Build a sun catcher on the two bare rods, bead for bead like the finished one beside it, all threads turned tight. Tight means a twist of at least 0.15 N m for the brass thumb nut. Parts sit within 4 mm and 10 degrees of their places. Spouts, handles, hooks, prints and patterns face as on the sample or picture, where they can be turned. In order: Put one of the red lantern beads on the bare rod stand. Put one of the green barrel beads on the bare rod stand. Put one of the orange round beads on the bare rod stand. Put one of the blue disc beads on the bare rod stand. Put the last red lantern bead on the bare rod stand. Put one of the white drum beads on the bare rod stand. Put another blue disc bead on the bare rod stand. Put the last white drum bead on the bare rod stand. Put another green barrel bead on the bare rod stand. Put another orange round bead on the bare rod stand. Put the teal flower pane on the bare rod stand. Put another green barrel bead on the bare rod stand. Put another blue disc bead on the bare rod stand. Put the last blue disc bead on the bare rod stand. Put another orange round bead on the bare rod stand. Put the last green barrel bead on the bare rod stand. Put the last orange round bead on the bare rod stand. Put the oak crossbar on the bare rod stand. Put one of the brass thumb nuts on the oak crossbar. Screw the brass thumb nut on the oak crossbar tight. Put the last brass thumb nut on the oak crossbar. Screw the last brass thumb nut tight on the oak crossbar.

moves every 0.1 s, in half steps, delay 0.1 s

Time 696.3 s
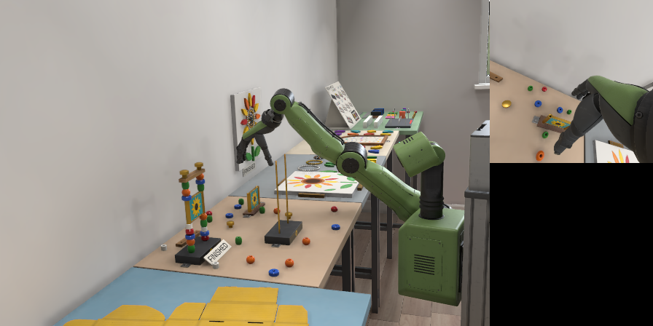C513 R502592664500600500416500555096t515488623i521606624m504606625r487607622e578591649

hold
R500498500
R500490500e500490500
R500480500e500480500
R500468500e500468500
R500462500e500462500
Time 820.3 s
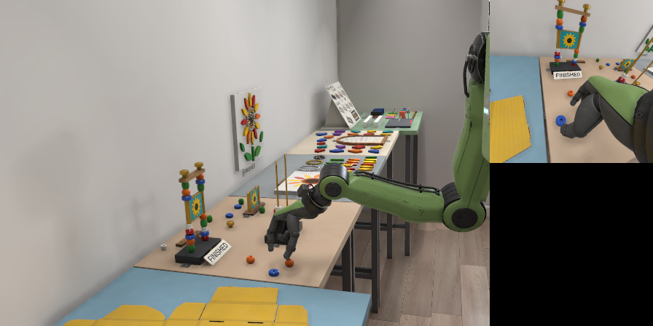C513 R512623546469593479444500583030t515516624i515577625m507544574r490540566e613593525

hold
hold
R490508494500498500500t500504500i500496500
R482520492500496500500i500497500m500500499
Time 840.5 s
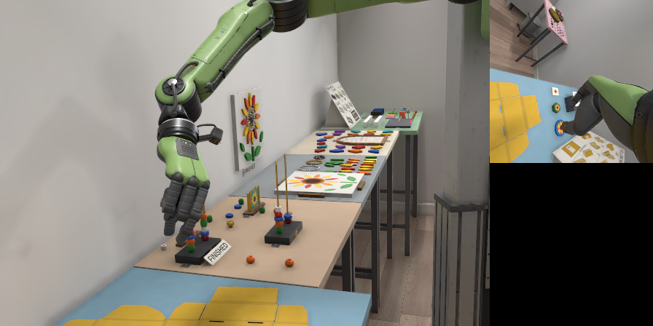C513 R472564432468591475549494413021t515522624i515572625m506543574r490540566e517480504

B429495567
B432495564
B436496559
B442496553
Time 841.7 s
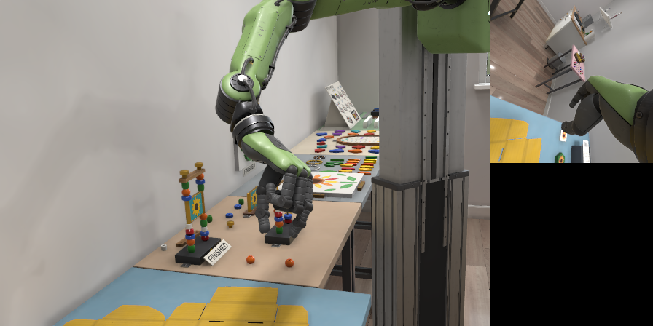C513 R505563432479591465578494438021t515522624i515572625m506543574r490540566e521480514

hold
hold
hold
hold
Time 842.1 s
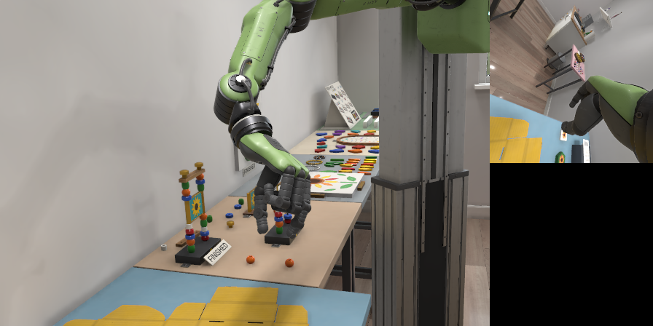C513 R505564431479591465578494438021t515522624i515572625m506543574r490540566e521480514

R501500502
hold
hold
hold
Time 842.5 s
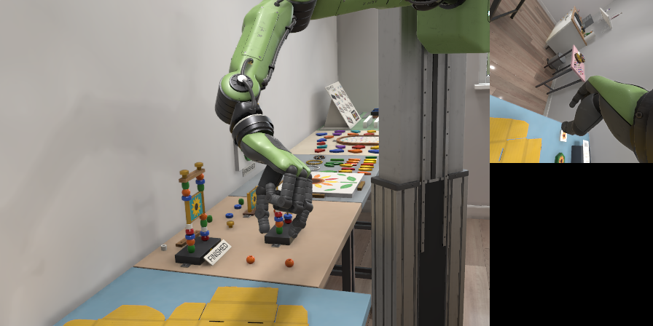C513 R505564431479591465578494438021t515522624i515572625m506543574r490540566e521480514

hold
B500500496
B500500487
B500500473
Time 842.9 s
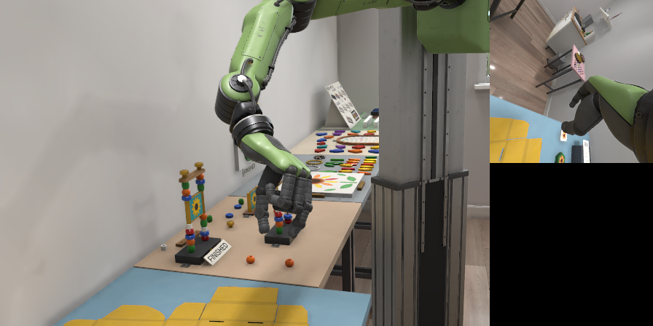C513 R504564433479591465577494437021t515522624i515572625m506543574r490540566e520480515

R497500502 B500500460
B500500449
B500500439
R499500503 B500500431
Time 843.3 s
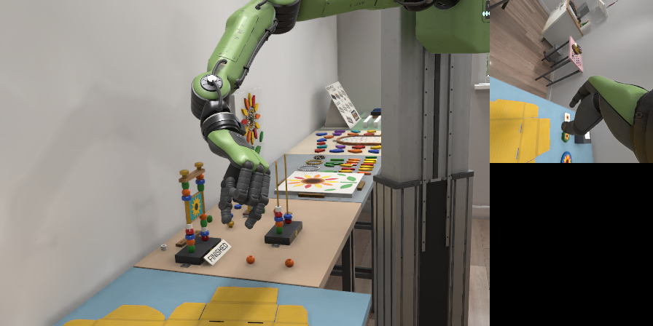C513 R481564455474591469566494425021t515522624i515572625m506543574r490540566e512480531

B500500425
B499500421
R498498501 B499500419
B499500417
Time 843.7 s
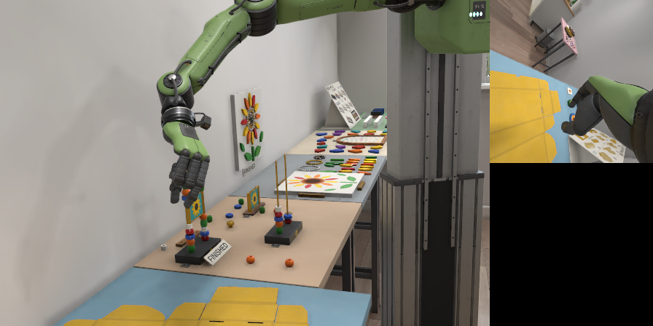C513 R456564492467591476548494412021t515522624i515572625m506543574r490540566e504480558

B500500419
B499500423
B499500429
B499500437
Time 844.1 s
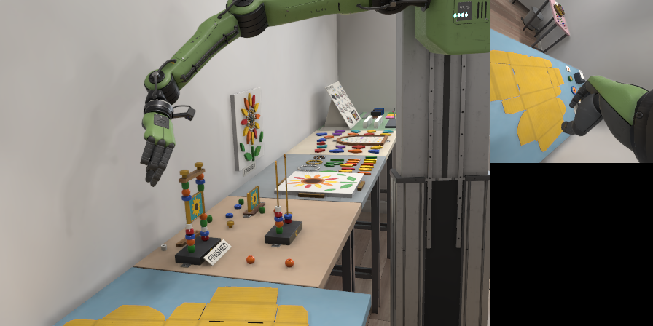C513 R440564531463591483528494404021t515522624i515572625m506543574r490540566e501480586

R502500499 B500500446
R503500496 B499500458
B499500470
R502498495 B499500482
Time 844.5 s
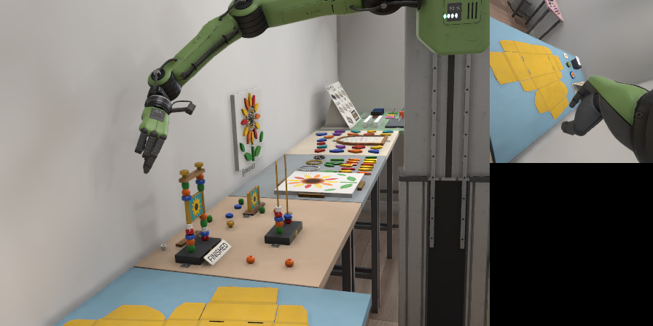C513 R436564553461591487517494402021t515522624i515572625m506543574r490540566e503480603

hold
R502500495
hold
hold
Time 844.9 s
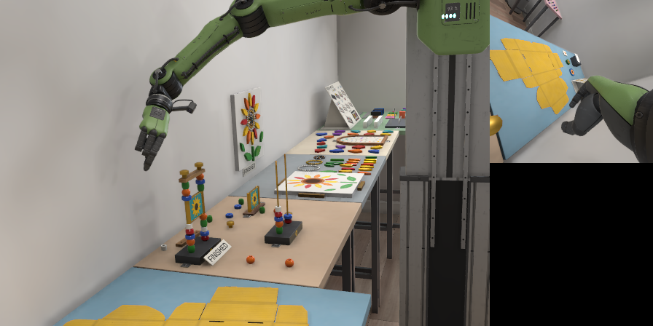C513 R436564553461591488516494402021t515522624i515572625m506543574r490540566e503480604

hold
hold
R498510522504508495500t500501500
R498524545509516492500t500505499i500495499m500500499r500500499
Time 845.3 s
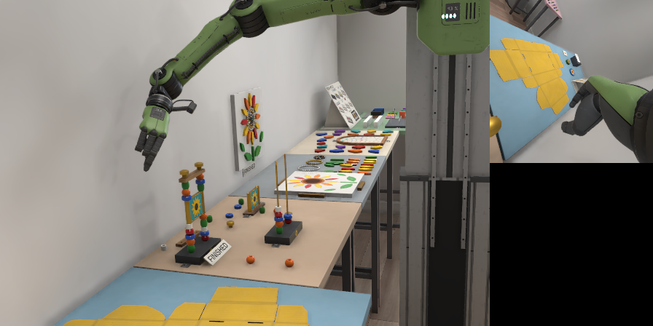C513 R436565556463592491513495401020t515522624i515572625m506543574r490540566e503480604

R495534565513524490500t500503500i500497500m500500501r500500501
R495538576513530490500t500502500m500500501r499500500
R496540583515532489500t500506499i500494499m500500498r500500498
R500538585514532492500t500501500i500499500m500501500r500500499
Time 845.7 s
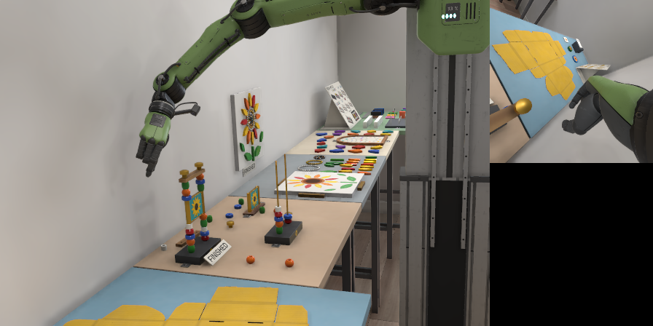C513 R435573572469595507493505400012t515528624i516566625m506543573r490540565e504481606

R502536589510530494500t500504499i500495499m500500499r500500499
R504534592507526496500t499497501i499502501m500500502r500500502
R506534588499512503500
R509534577492500507500r500500501
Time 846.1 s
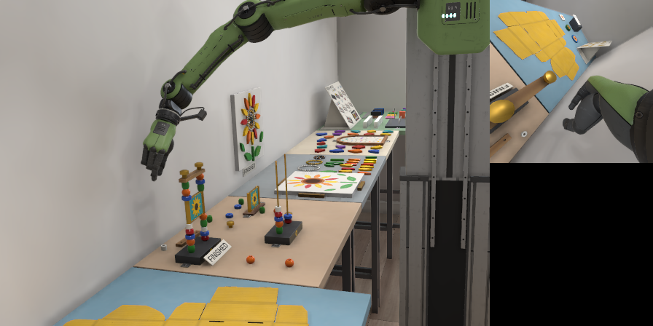C513 R436580591471595513479507403015t515526624i515568626m506543574r490540566e507485612

R509528557489494509500t500499500i500501500
R505520534489494509500
R502510512494496506500
R501504502
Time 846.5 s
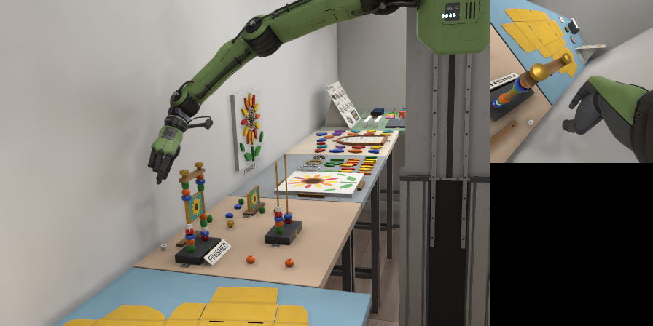C513 R437584597466594506482500402016t515525624i515568626m506543574r490540566e512494617

hold
hold
R498488501500492500500
R498476501499486498500
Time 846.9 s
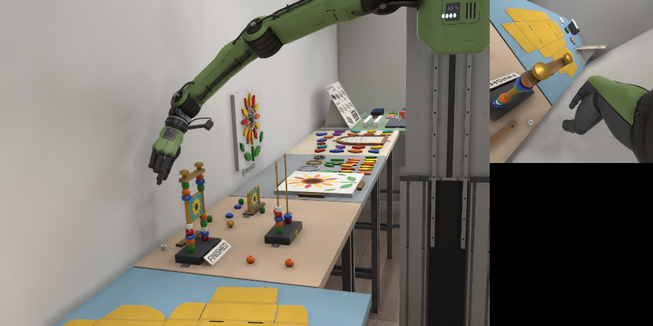C513 R437583597466594506483500401016t515525624i515568626m506543574r490540566e512494617

R498468501499482498500
R501468502499480498500
R499472503500482500500
R500480500500488500500
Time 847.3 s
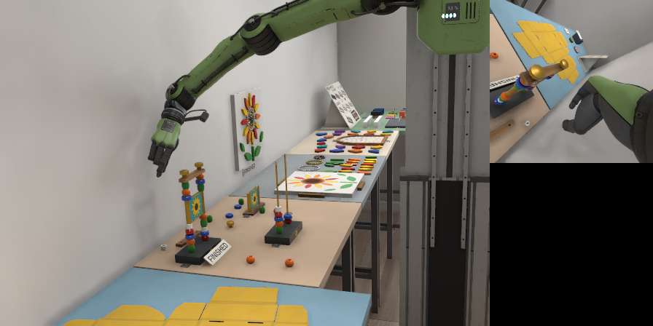C513 R436576597466594501497500400016t515525624i515568626m506543574r490540566e510492616

R500490500
hold
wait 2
R500502500
R500510500e500512500
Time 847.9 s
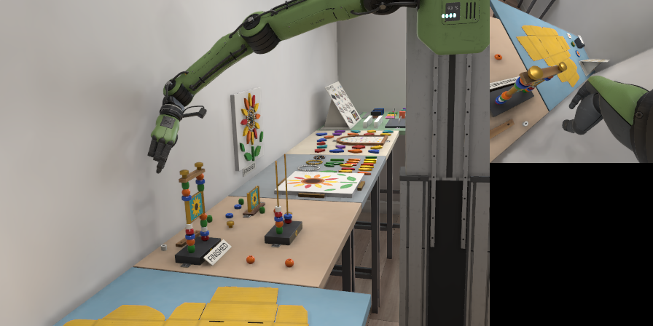C513 R436576597466594500498500400016t515525624i515568626m506543574r490540566e510491616

R502522499e500524500
R500536500e500534500
R500546500e500542500
R500556500e501550502
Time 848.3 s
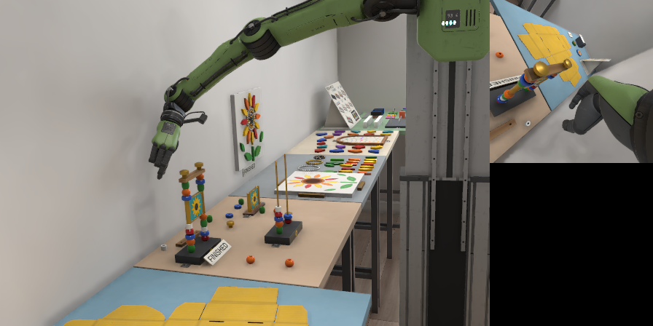C513 R437583597466594500498500400016t515525624i515568626m506543574r490540566e510498616

R500556500e501550502
R500550500e501548502
R498548501e500546500
R497548499e500546500
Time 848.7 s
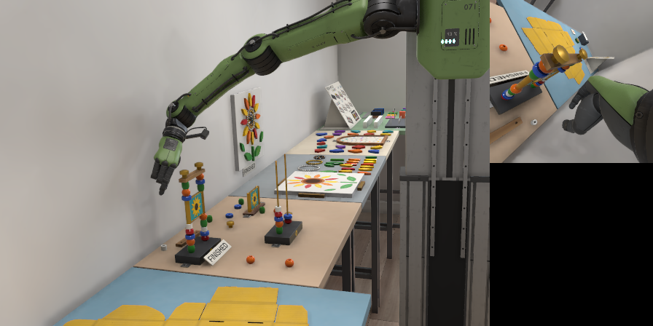C513 R437593597465594501498500400016t515525624i515568626m506543574r490540566e510508616

R497550499e500548500
R497548499e500546500
R498546501e500546500
R498548501e500546500
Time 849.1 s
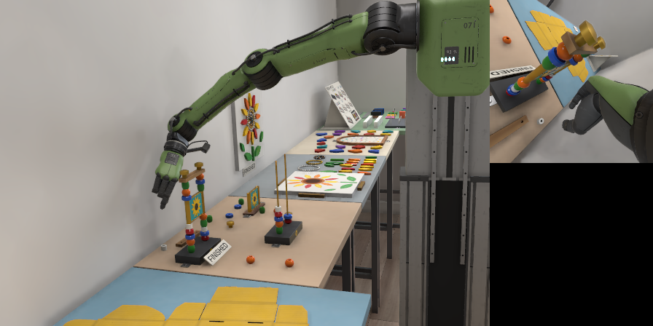C513 R437604597465594501498500400016t515525624i515568626m506543574r490540566e510518616

R500548500e500546500
R500550500e500546500
R500548500e500546500
R498548501e500546500
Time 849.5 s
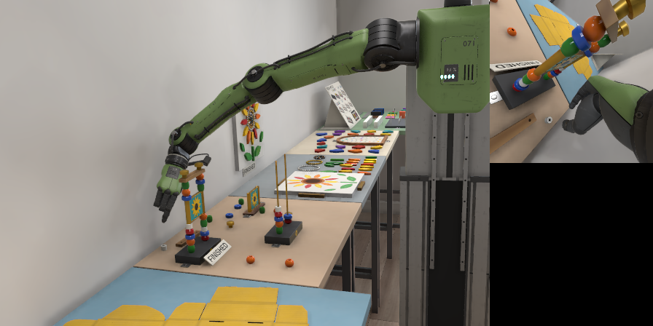C513 R437613597465594501498500400016t515525624i515568626m506543574r490540566e510528616

R497542499e499544498
R499534498e496540497
R500522500e499526498
Re499510498
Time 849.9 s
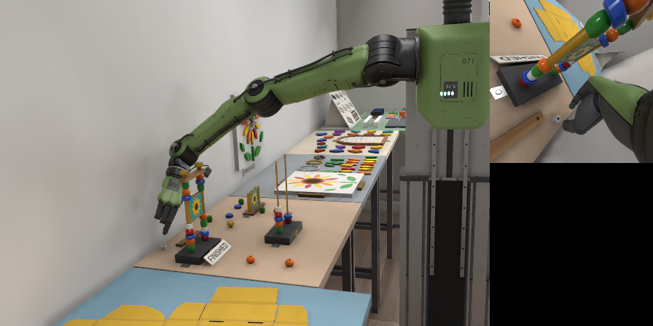C513 R436621597466594500499500400016t515525624i515568626m506543574r490540566e510536616

hold
hold
hold
hold
R500512500501502502500t500495500i500505500
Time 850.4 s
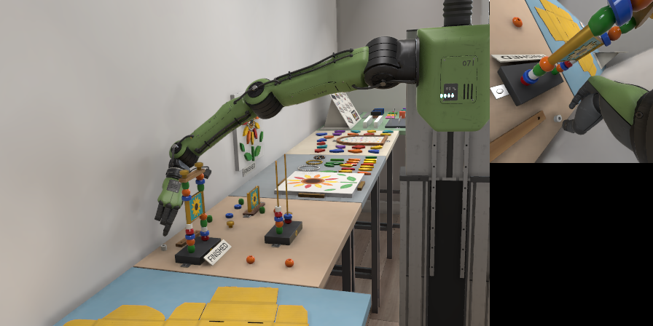C513 R436621597466594500499500400016t515525624i515568626m506543574r490540566e510536616

R503522501501504506500
R503520501
hold
hold
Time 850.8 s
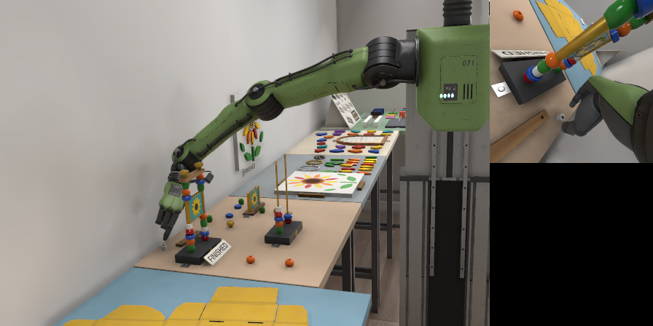C513 R437624597463593501497500400023t515521624i515573626m506543575r490540566e511538616

hold
R494508497499504507500t501505500i500495500
R487516493501506513500i500494500
R487528493502510515500t500505500i500494500
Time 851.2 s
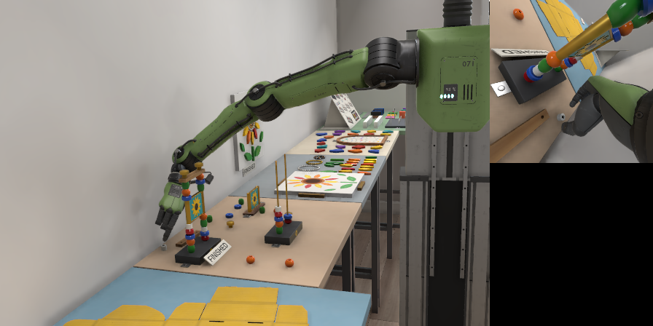C513 R436625597461592502495500400019t515523624i515571626m506543574r490540566e512540617

R493536495502510515500t500504500i500494500
R498536497501508513500t500504500i500494500
R500528500501506511500t500504500i500494500
R500516500t499504500i500494500
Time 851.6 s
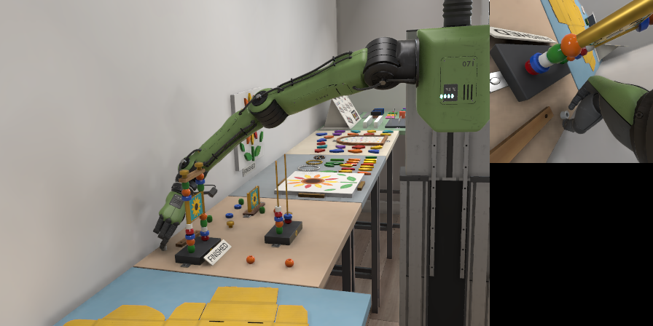C513 R434632596452587506489500401009t515529624i516563626m506543574r490540566e514545617

Rt500504500i501494500
Rt500504500i501494500
R501502502500500500500t501502499i501496498
Rt500506498i501492497m500500498r500500498
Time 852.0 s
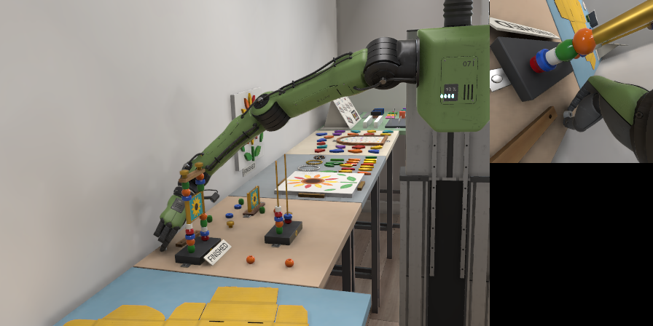C513 R434632596451587506488500401006t515531625i516559626m506543574r490540566e514546617

Rt501508497i502490496m500500497r500500497
Rm500500497r500500497
Rt501508498m500500497r500500497
Ri501491497m500500497r500500497
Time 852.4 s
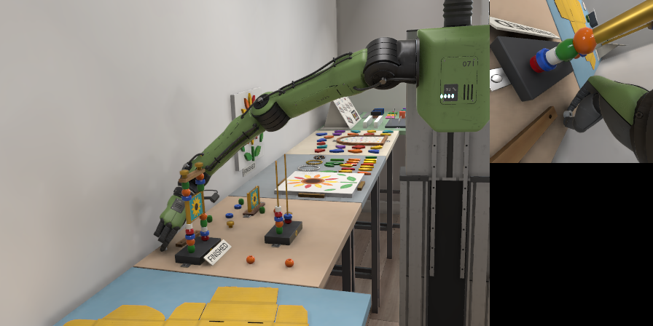C513 R434632596451587506488500401005t515531624i516559625m506544572r490540563e514546617

Rm500500497r500500497
hold
Rm500500497r500501497
R501500502
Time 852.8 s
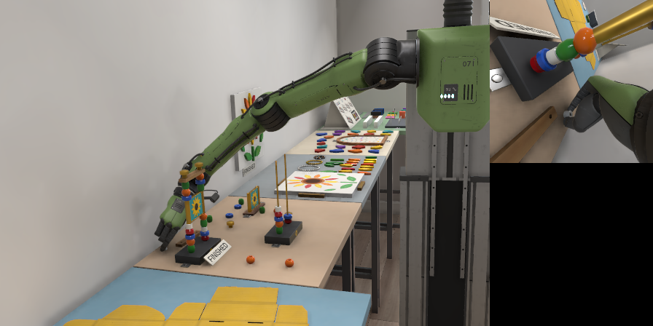C513 R434633596451587506488500401005t515531624i516558625m506544568r490541559e514546617

R501494502e500494500
R501484502m500500497r500501498e500482500
R502470499t501505499i501494498e500470500
R502456499t501504499i501496499m500500499r500501501e500458500
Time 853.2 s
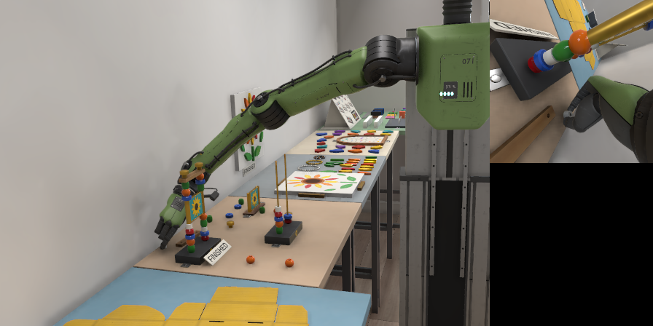C513 R434628596451587506488500401005t515531624i516558625m506544564r490542556e514542617

R502446499m500500502e497448499
R503440501r500499503e497446499
R503444501m500500502e497448499
R502446499e497450499
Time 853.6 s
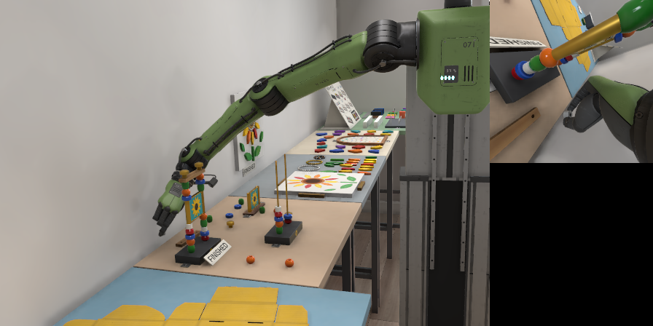C513 R433617596451587506489500401006t515531624i516559626m506544567r490541559e514532617

R503450498e500452500
R503448498e500452500
R504450500e500454500
R503450501e500452500
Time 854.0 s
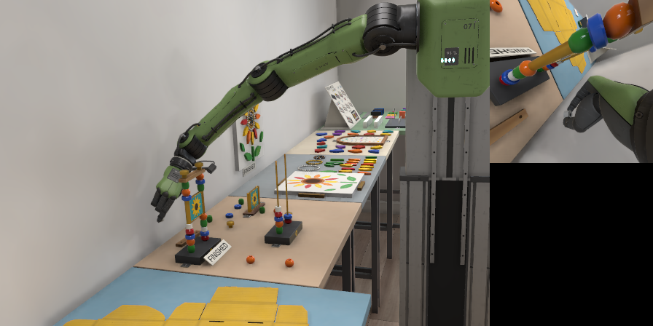C513 R433608596452587506489500401006t515531624i516559626m506544567r490541559e514521617

R503450501e500454500
R503450501e500454500
R503450498e500454500
R503450498e500452500
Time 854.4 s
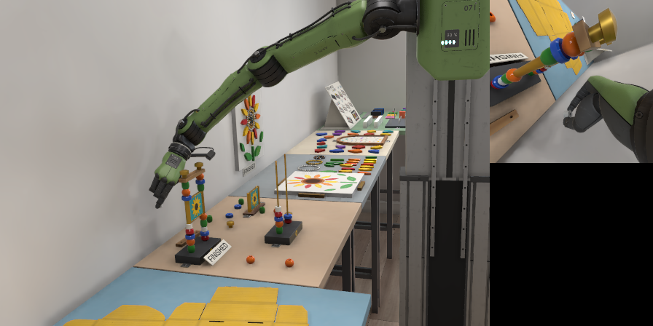C513 R433598596451587506489500401006t515531624i516559626m506544567r490541559e514512617

R504452500e500454500
R503460501e503460501
R503474501e503474501
R502488499
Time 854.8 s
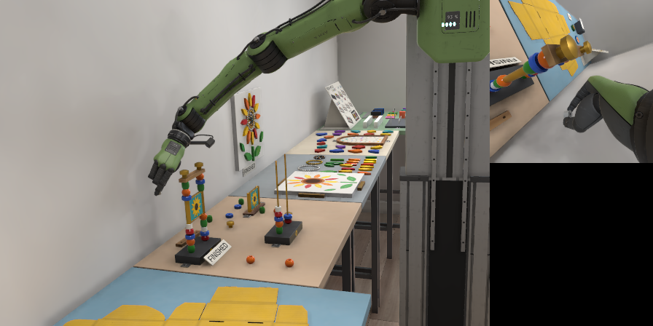C513 R434590596451587506488500401006t515531624i516559626m506544567r490541559e514503617

hold
hold
hold
hold
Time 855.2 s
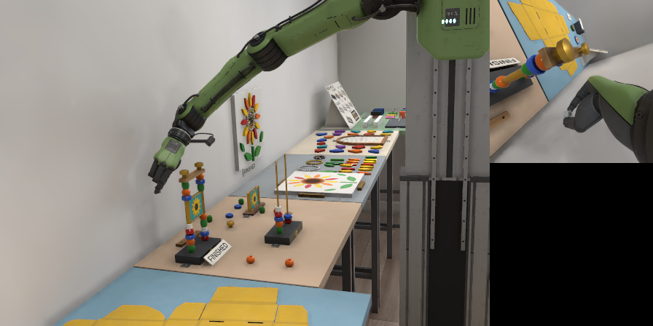C513 R434590596451587506488500401006t515531624i516559626m506544567r490541559e514503617

R501490477501500497500
R499482450503500496500
R500474418504498495500
R503470400507498496500
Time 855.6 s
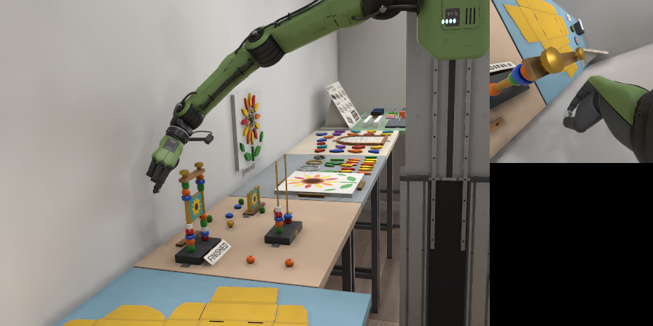C513 R434587585453588507489503401006t515531624i516559626m506544567r490541559e512498616

R511468388508498498500
R520472388508498502500
R530480391506498506500
R540484395506498510500
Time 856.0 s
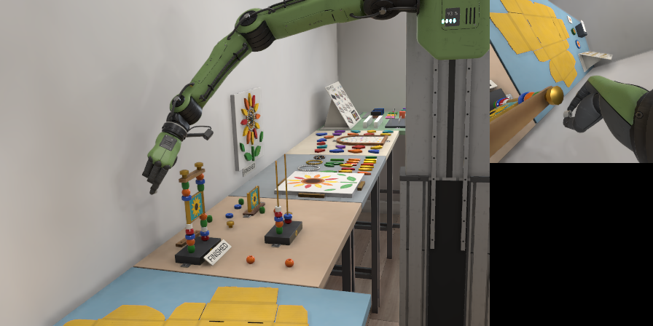C513 R437582565452587511490508401006t515531624i516559626m506544567r490541559e506487609

R550488398503498514500
R560488402500498516500
R568486409495500516500
R572482416494500517500
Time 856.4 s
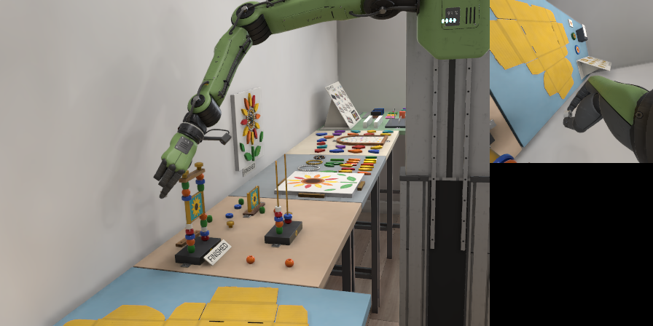C513 R449579545443581511490507401006t515531624i516559626m506544567r490541559e505486607

R577478420491500517500
R578474422490500515500
R579470424491500512500
R579470424490500510500
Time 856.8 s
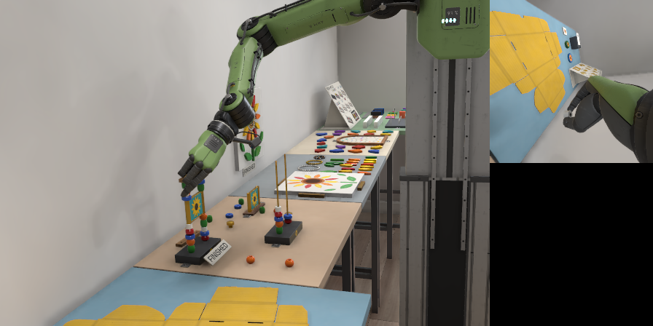C513 R464574529435575507489500401006t515531624i516559626m506544567r490541559e509498611

R579470424491500508500
R579468424491500505500
R577466425493500504500
R576466423494500501500
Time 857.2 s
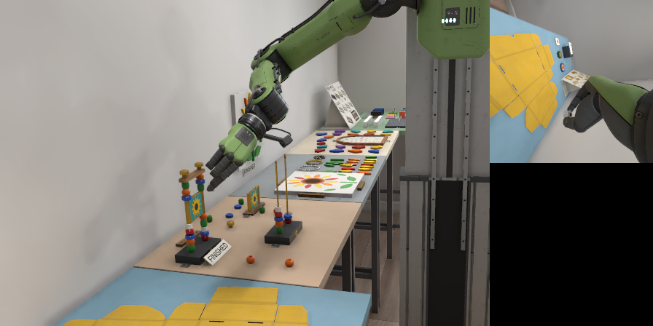C513 R480567513431573503489493401006t515531624i516559626m506544567r490541559e519519608

R576466423497500499500
R577464425498498497500t502504499i500496499m500500501r500500501
R577462425501496493500
R577462425501494490500
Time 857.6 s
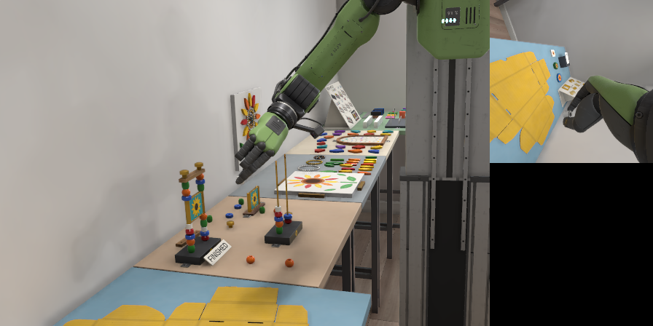C513 R498559496434575501490492401006t517531624i516559626m507544568r490541560e533539593

R577462425503492489500
R575462426504490486500
R575460426505490484500
R574462428506488483500
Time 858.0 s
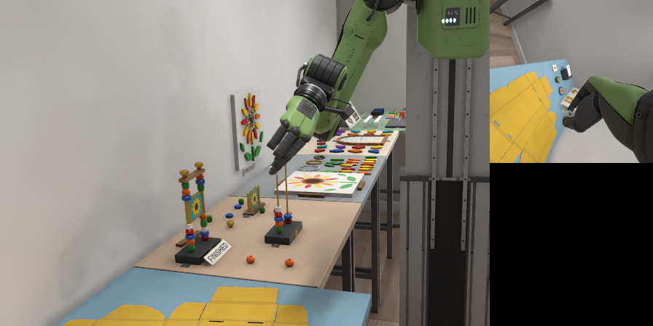C513 R512552482440580499495495400006t517531624i516559626m507544568r490541560e547549570

R567464435505488484500
R556470445506488485500t499504499
R542478460505490488500
R528486473502494492500
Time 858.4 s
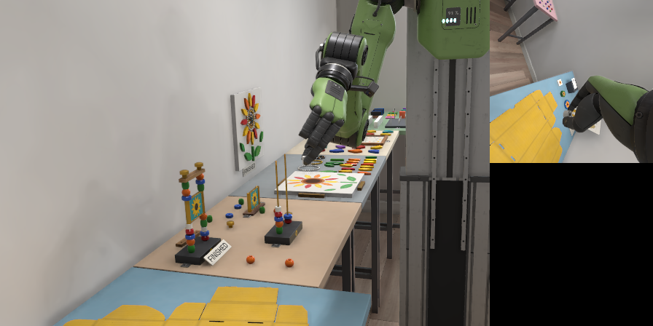C513 R524546471449586498503500400006t516531624i516559626m507544568r490541560e557548551

R515492487500496496500
hold
hold
R500500500500500500500
hold
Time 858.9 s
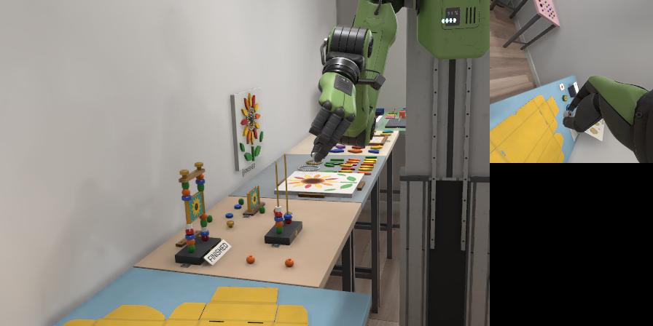C513 R526545469450587498504500400006t516531624i516559626m507544568r490541560e558548549

hold
R499500498
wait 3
B500500496
B500500484
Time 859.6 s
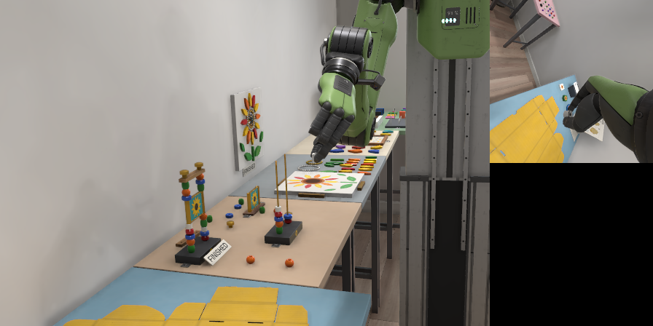C513 R526545469450587498504500400006t516531624i516559626m507544568r490541560e558548549

B500500467
R497500502 B500500450
B500500438
R497500504 B500500430
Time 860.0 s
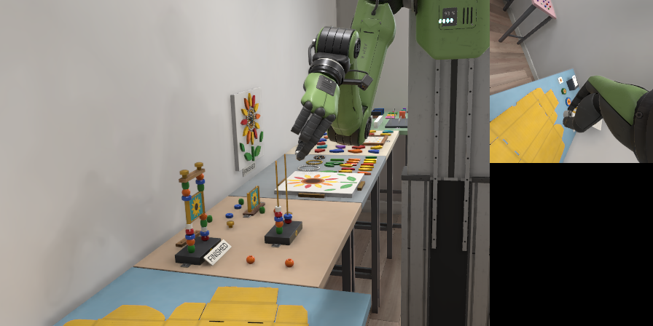C513 R515546480450586503494500400006t516531624i516559626m507544568r490541560e554548558

B500500428
R501500502500500500500 B500500431
B500500438
R502500499t499504499i501495498 B500500450
